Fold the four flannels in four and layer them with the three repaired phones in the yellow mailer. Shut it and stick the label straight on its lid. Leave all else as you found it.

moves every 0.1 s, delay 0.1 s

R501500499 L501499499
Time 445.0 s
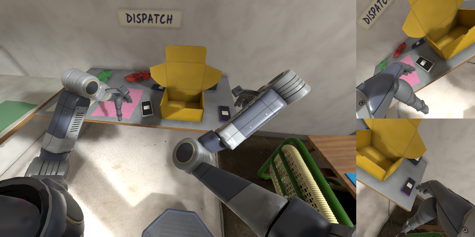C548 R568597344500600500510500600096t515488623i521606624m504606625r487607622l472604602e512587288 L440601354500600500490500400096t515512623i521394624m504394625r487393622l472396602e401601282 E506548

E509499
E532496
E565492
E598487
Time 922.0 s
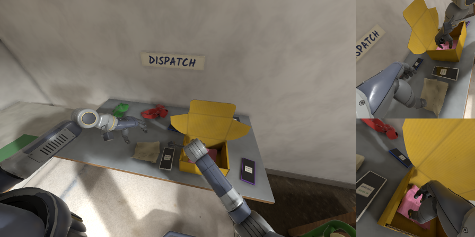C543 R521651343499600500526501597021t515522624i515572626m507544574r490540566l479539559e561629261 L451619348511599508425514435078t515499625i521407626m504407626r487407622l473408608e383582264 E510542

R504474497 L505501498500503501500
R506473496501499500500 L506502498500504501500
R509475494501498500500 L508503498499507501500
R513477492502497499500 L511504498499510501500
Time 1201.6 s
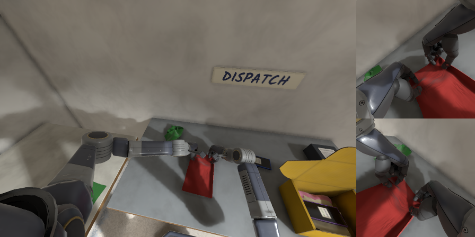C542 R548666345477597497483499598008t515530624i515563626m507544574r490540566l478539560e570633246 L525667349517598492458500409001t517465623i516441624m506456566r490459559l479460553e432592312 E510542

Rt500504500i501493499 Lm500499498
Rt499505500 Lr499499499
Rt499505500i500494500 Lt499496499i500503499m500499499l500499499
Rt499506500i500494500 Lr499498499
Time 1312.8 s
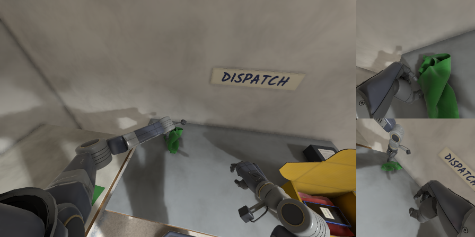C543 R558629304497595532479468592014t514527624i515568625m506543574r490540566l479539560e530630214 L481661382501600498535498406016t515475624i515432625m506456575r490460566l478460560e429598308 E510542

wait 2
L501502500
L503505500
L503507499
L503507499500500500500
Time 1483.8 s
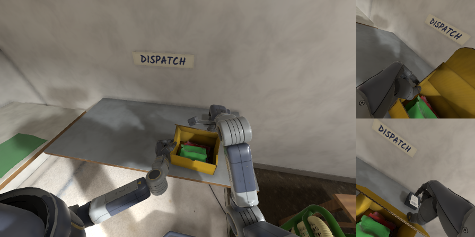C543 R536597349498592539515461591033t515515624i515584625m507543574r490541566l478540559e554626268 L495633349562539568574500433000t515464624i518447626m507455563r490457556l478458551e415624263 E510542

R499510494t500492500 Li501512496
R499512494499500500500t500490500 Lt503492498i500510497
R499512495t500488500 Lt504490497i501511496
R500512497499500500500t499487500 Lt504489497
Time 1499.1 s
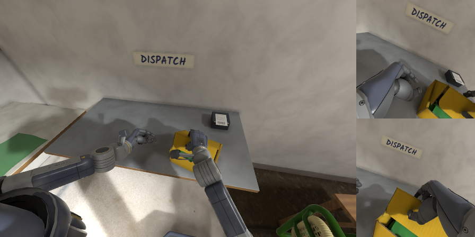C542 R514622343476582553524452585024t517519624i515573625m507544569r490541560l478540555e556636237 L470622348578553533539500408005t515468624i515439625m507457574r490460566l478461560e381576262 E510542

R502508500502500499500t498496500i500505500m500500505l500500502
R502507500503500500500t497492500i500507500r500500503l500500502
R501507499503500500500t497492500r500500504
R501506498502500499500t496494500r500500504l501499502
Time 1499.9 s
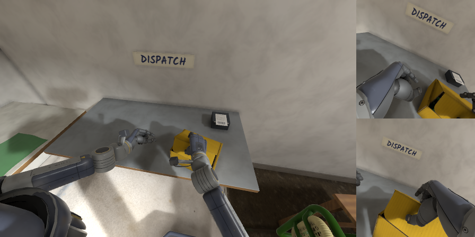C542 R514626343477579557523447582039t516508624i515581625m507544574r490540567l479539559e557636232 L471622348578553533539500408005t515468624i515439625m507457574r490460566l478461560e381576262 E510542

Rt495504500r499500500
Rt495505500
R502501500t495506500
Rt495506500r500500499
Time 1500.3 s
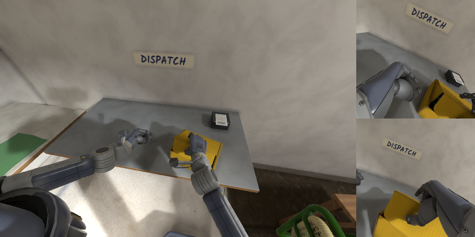C542 R513626342477578558523447581039t516508624i515581625m507544574r490540568l479539560e557636232 L471622348578553533539500408005t515468624i515439625m507457574r490460566l478461560e381576262 E510542

Rt496507500r500500499
Rt496507500r500499498 Lt500496500i500504500
Rt496508500 L501499501500501500500t500495500
Rt496508499 L502499504500502501500i501505500
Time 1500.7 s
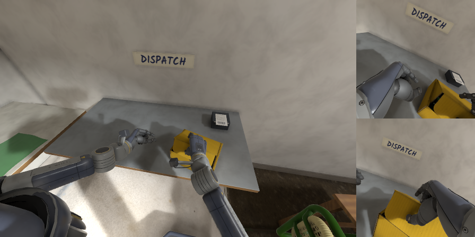C542 R513627342477578558523447582038t515509625i515581625m507544574r490540567l479539560e557636232 L471622348578553532538500408002t515466624i516440625m507457574r490460566l478461560e381576262 E510542

Rt496509499r501499498 L503500506500504501500t500496500i501505500
L504500507500505501500t500496500i501505500
L505499510501505502500t500496500i500505500
Rt498505499r500501500 L506499511501506502500t500496500i500504500
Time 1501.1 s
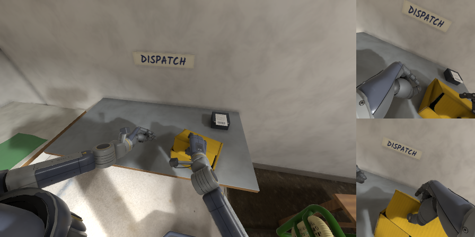C542 R514627342477579558523447582032t513515624i515581625m507544574r490539566l479539560e557636231 L471622351579554528533500406000t515461624i517446626m507457574r490460566l478461560e381572267 E510542

L506499512500507502500t500498499i500503499
Rt499502500 L507499514500507502500t501491497i502510497m500500499r500499499l501499499
Rt499501500 L509500515500508502500t501490497m500500497r500500497l501499497
Rt499500500 L510501515500508503500t500494499i500503499
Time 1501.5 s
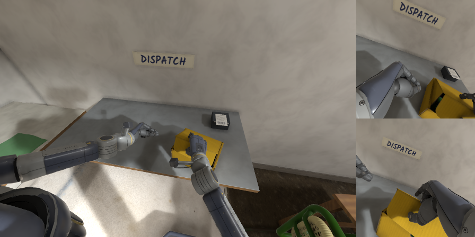C542 R514627342477578558523447582031t513516624i515581625m507544574r490540566l479539560e557636231 L474622357580556519522501403000t515461624i517450625m507457573r490460565l479461559e384566276 E510542

Rt500499500 L510501515501509503500m500500497r500500497
L510500515501509502500t500495498i500502499l500500499
Rt500499500 L511501515500508502500t500496498i500501499m499500500r500499500
Rt500499500 L512501514500508503500t500497499i501500500m500500501r500500501l500500501
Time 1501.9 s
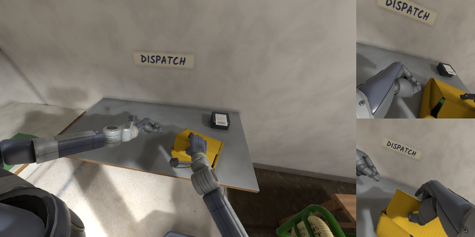C542 R514627342477578558523447581032t514515624i515581625m507544574r490540566l479539560e557636231 L478623363580559510510502401000t515460625i517449625m507457570r490460562l479460557e387562284 E510542

Rt500498500 L512501514500509503500i500499500m500500502r500500502l500500502
L512501515501509503500t500495499m500500502
L513501514501508502500t501496499m500500502r499500502
Rt499499501 L513501514500508502500t500497499l500501501
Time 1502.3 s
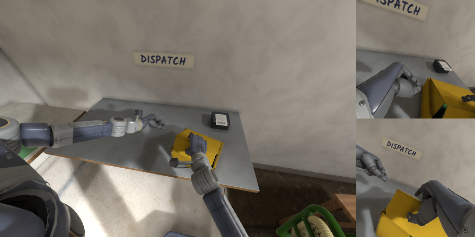C542 R514627342477578558523447581034t515513624i515581625m507544574r490540566l479539560e557636231 L483624369578562499497503400000t514461625i517450625m506457572r491460564l479460558e394558294 E510542

L514501515500508502500i500498500m500500501r500500501
L515502515501507502500r500500501e519503519
Re501499500 L517503515500506502500t500496499i500499500e521504518
L519503516500506502500
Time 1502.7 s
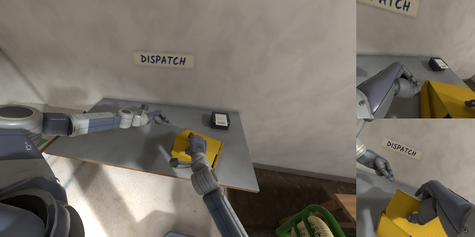C542 R514627342477578558523447581036t515512625i515581625m507544574r490540566l479539560e557637231 L489626377576565489483503401000t515461625i517450625m506457573r490460565l478461559e404558304 E510542

Rt499501499 L520504517500507502500
L521504517501507502500
L522505516501506502500t500497499
L523506515500506502500i500498500
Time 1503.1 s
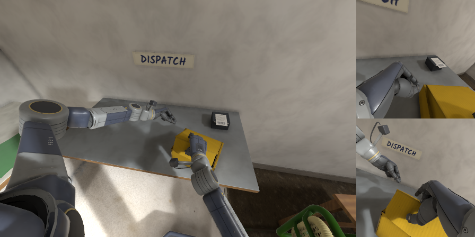C543 R514627342477578558523447581037t515510624i515581625m507544574r490540566l479539560e557636231 L498627384572567481473502404000t514461625i517450625m506457573r490460566l478461559e416560312 E510542

Rt499503500 L523506514500506502500
L523507513501506502500t500496499i500499500
L522507511501506502500
Rt499504500 L522507509500506502500
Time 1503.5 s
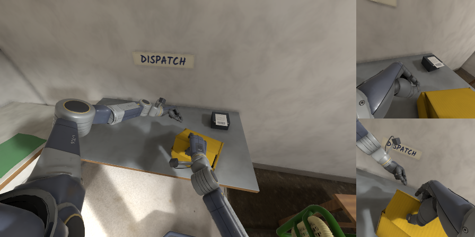C543 R513627342477578558523447581036t515511624i515581625m507544574r490540566l479539560e557636231 L507631390568569475464502407000t514461625i517450625m506457573r490460566l478461559e430565318 E510542

L521508506500507502500
L519509503501506502500t500497499i500498500
Rt498504500 L517510499501505502500
Rt498504500 L516511496500504501500
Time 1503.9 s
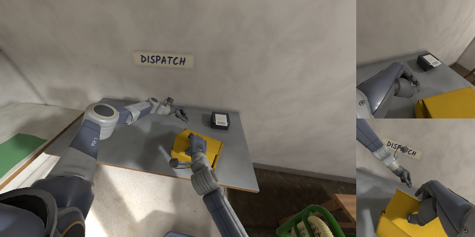C543 R513627342477578558523447581036t516511624i515581625m507544574r490540566l479539560e557636231 L516635393563571468455501411000t514461625i517450625m506457573r490460566l478461559e444571320 E510542

L514514493500503501500
Rt498504500 L513515491t500496499i500499500
Rt498504500 L511514490501501500500
L509513489500502500500
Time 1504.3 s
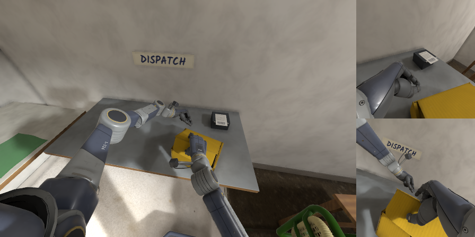C543 R513627342477578558523447581035t515512624i515581625m507544574r490540566l479539560e557636231 L521640391561572466451500413000t514461625i517450625m506457573r490460566l478461559e448575320 E510542

L507510489t500497499
Rt498504499 L505507490i500498500
L503505492
L502503493
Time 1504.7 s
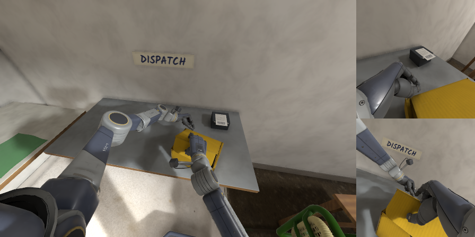C543 R513627342477578558523447582035t515512625i515581625m507544574r490540566l479539560e557636231 L524645387560571465450500414000t514461625i518450625m506457573r490460566l478461559e448577320 E510542

Lt500496499i500499500
Rt498503500 L501501497r500500499
hold
hold
Lt500498499i500499500
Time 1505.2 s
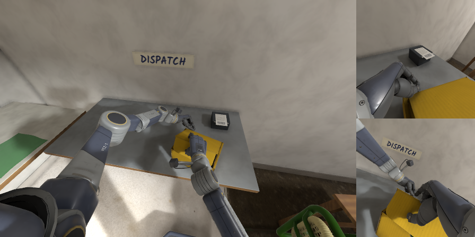C543 R513627342477578558523447581034t515513624i515581625m507544574r490540566l479539560e557636231 L525646385560572465450500413000t514460624i518449625m506457573r490460565l478461559e447577320 E510542

hold
Rt498502500
hold
Lt500497499m500500499l501499499
Lr500500499
hold
Lt500498499m500500499l500500499
Rt498501500
hold
Lt500498499
Lm500500499r500499499
Ll500500499
Li501500499m500500499r500499499
Lt500497498m500500499r500500499
Li501499499r500500499
Li500499499m500499499r500500499l501500499
Li500500499m500499499r500500499
R502500501 Lt500498499i500499499m500500498r500500499l500499499
R502500503 Li500499499r500500499
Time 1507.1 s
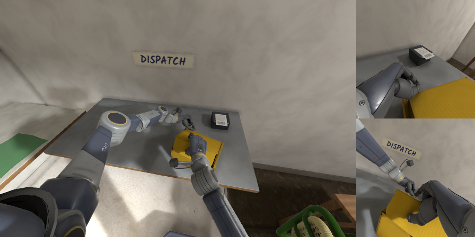C543 R513627342477578558523447581035t515512624i515581625m507544574r490540566l479539560e557636231 L525646385560572465450500413000t515460623i519449625m506456569r490459562l479461556e447577320 E510542

R503500504 Lm500500499
R504500504
R504501505r500500501
R504502505t498505500
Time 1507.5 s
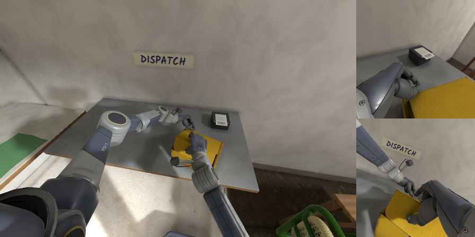C542 R514627344477578558523447581037t515510624i515581625m507544574r490540565l479539560e557636232 L525646385560572465450500413000t515460623i518449625m506456568r490459561l478460555e447577320 E510542

R505502506 Li500499500
R505503507t498507500r499500503 Lt499499499
R505503506t498509499
R503502504501500500500 Li500498500
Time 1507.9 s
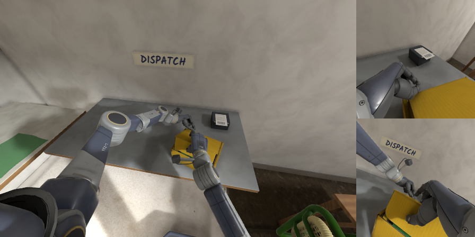C542 R515627346477579558523447582039t515508625i515581625m507544574r490540566l479539560e557636233 L525646386560571465450500413000t515460623i519449625m506456568r490459561l478460555e448577320 E510542

Rt497510499 Li500498500
Li500498500
Rt498510500 Li500498500
Li500498500
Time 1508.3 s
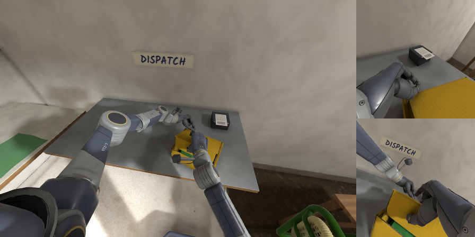C542 R516627347477578558523446581037t515510624i515581625m507544574r490540567l479539560e557636233 L525646385560571465450500413000t515460623i519449625m506456568r490459561l478460555e447577320 E510542

Rt498510499 Li500498500
R501502500501500500500t498510499r501500500 Li500498500
R500503499502500500500t498510499 Li500498500
R499505498502500500500t498510499r501499500 Lt499499499i500498500
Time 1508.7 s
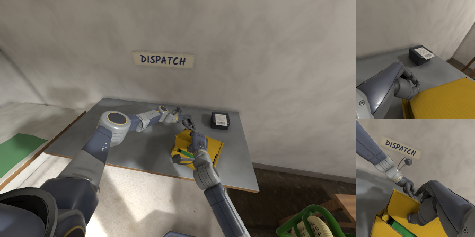C542 R516628346478578559522445581036t515511624i515581625m507544574r490541566l479539560e557636233 L525646385560571465450500413000t515460623i519449625m506456568r490459561l478460555e447577320 E510542

R499506497502500500500t498510499 Li500498500
R498506497503500500500t498511499 Li500498500
R498506498503500499500
R498505498503500499500
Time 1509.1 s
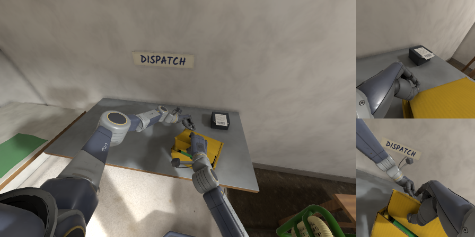C542 R515630346479576561522443579035t514512624i515581625m507544574r491540566l479539560e557636230 L525646385560572465450500413000t515460622i519449625m506456568r490459561l478460555e447577320 E510542

R499504497503500500500t499510499r499499501
R499504497503500500500t499510499
R499504497503500500500
R499503497503500500500t500509499
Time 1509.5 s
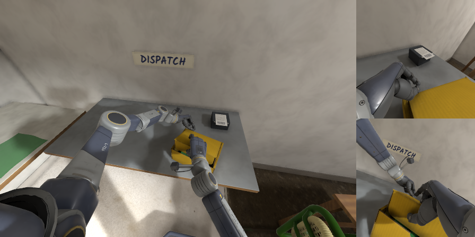C543 R515632345479574564521440577034t514513624i515581625m507544574r490540567l479539560e558636227 L525646385560571465450500413000t515460622i519449625m506456568r490459561l478460555e447577320 E510542

R499503497503500500500r500499500
R499504497503500500500
R499504498503500499500
R499503498503501499500t501507500r501499499
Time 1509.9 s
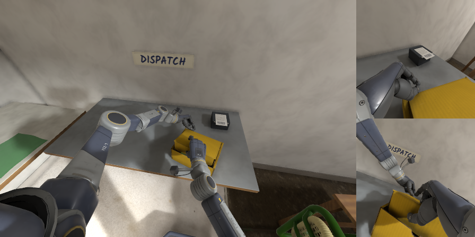C543 R514633344480572566520437575033t514514624i515581625m507544574r490540567l479539560e558636225 L525646385560572465450499413000t515460622i519449625m506456568r490459561l478460555e447577320 E510542

R499502498503501500500r501499498
R499502498
R500501498502500500500 Li500498500
R500500499t501507500 Li500498500
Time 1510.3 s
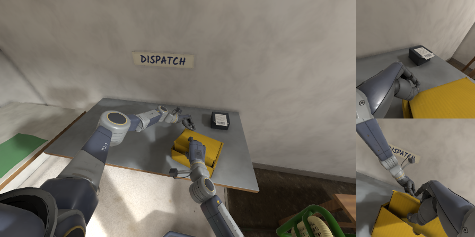C543 R514634343480571568520435573034t514513624i515581625m507544574r490540567l479539560e559636224 L525646385560572465450499413000t515460622i519450625m506456568r490459561l478460555e447577320 E510542

Li500498500
Li500498500
Rt501506499 Li500498500
Rr499500499 Li500498500
R500499499500501500500 Li500498500
R500499499499501501500t502506500 Li500498500
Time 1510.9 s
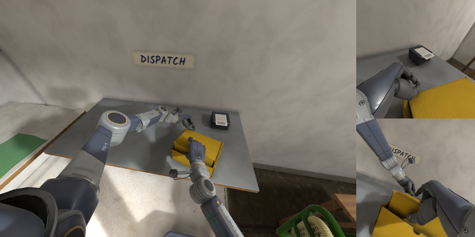C543 R514634343480570568520435573034t515513624i515581625m507544574r490540566l479539560e559636224 L525646385560572465450500413000t515460622i519450625m506456568r490459561l478460555e447577320 E510542

R499499498r500500499 Li500498500
R499499497499501501500 Li500498500
R499499497498501500500 Li500498500
R498499497497501500500 Li500498500
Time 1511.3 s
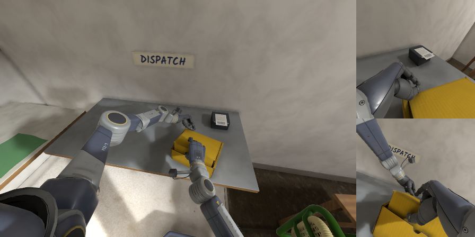C543 R513634342480572566521437575034t516513625i515581625m507544574r490540566l479539560e559636224 L525646385560572465450500413000t515460622i519450625m506456568r490459561l478460555e447577320 E510542

R498499496497501501500t500505499 Li500498500
R499499496497501501500 Li500498500
R499499496t499498500 Li500498500
R498499496497500500500t499495501r500500501 Li500498500
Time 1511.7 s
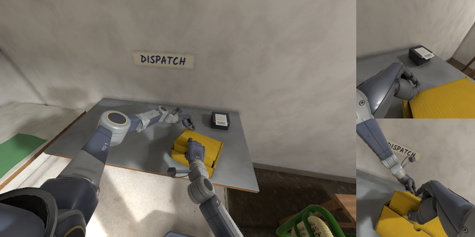C543 R513634341481575563523440577029t516518624i515581625m507544574r490540565l479539560e559636225 L525646385560571465450499413000t515460622i519450625m506456568r490459561l478460555e447577320 E510542

R499500496496500500500t499494501 Li500498500
R499499496497501501500t499496500 Li500498500
R499500496497501501500 Li500498500
R499500497497500500500 Li500498500
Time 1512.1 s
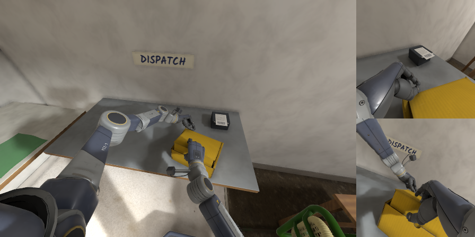C543 R512634339481578560524445580035t515513625i515581625m507544574r490540566l479539560e558636226 L525646385560571465450499413000t515460622i519450625m506456568r490459561l478460555e447577320 E510542

R500501497497500500500 Li500498500
R500501497497501501500 Li500498500
R499502497497501501500 Li500498500
R499502496497500500500 Li500498500
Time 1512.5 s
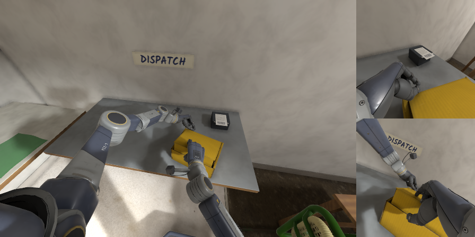C543 R512635338480580556525449582035t515512624i515581625m507544574r490540566l479539560e558636227 L525646385560572465450499413000t515460622i519450625m506456568r490459561l478460555e447577320 E510542

R500503496497500499500 Li500498500
R500504496496501499500i500499501 Li500498500
R500506497496501500500 Li500498500
R500506497497501500500 Li500498500
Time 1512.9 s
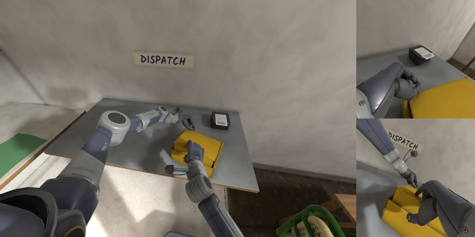C543 R512636337481583553525452584036t515512624i515584625m507544574r490540566l479539560e558636228 L525646385560572465450500413000t515460622i519450625m506456568r490459561l478460555e447577320 E510542

R500506497497501500500i500497500 Li500498500
R500506497497500500500i500496500 Li500498500
R500507497497500500500 Li500498500
R500507497497500500500 Li500498500
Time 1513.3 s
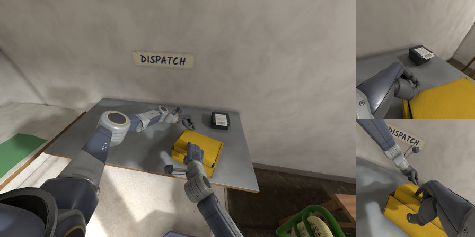C543 R512639336482585549525456586036t515512624i515583626m507544574r490540566l479539560e558636228 L525646385560571465450500413000t515460622i519450625m506456568r490459561l478460555e447577320 E510542

R499506497498500501500i499496499 Li500498500
R500505498 Li500498500
R500505498499500500500i499495499 Li500498500
Li500498500
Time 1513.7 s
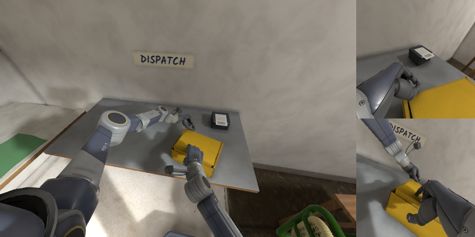C543 R511641335481586547525458587036t515512624i515582625m507544574r490540566l479539560e558636228 L525646385560571465450499413000t515460622i519450625m506456568r490459561l478460555e447577320 E510542

R500501499i500496500 Li500498500
Li500498500
Li500498500
Li500498500
R499501499 Li500498500
R499502499499500501500i501497500 Li500498500
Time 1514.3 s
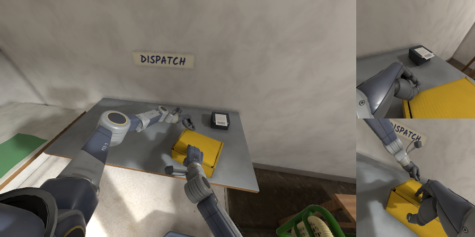C543 R512642335481587546525459588035t515512624i514581625m507544574r490540566l479539560e558636228 L525646385560572465450500413000t515460622i519450625m506456568r490459561l478460555e447577320 E510542

R500503499 Li500498500
R500504499499500500500 Li500498500
R500505498 Li500498500
R499505499 Li500498500
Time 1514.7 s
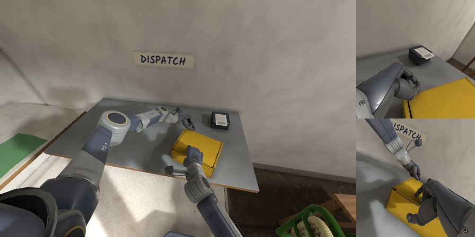C543 R511643335481587545526460588035t515512624i515581625m507544574r490540566l479539560e558636228 L525646385560572465450500413000t515460622i519450625m506456568r490459561l478460555e447577320 E510542

R499505499499500500500 Li500498500
R500504499 Li500498500
R500504499i500498501 Li500498500
Li500498500
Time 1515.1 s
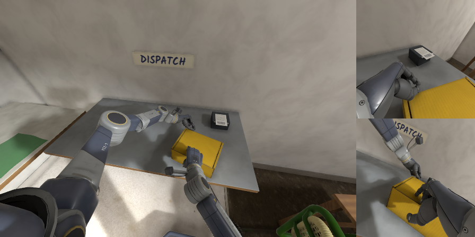C543 R511645335481588545526461588035t515512624i515581625m507544574r490540566l479539560e558636227 L525646385560572465450500413000t515460622i519450625m506456568r490459561l478460555e447577320 E510542

Li500498500
Li500498500
Li500498500
R500498499i500499499 Li500498500
R500493499501501499500 Li500498500
R500489498503501498500i500500499 Li500498500
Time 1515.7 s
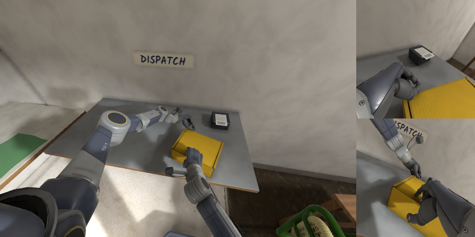C543 R511646335481588544526461588035t515512624i515580626m507544574r490540566l479539560e558636227 L525646385560571465450500413000t515460622i519450625m506456568r490459561l478460555e447577320 E510542

R501490497504502497500i500502500 Li500498500
R504492495505502497500 Li500498500
R511494492505502497500 Li500498500
R518497490504502497500 Li500498500
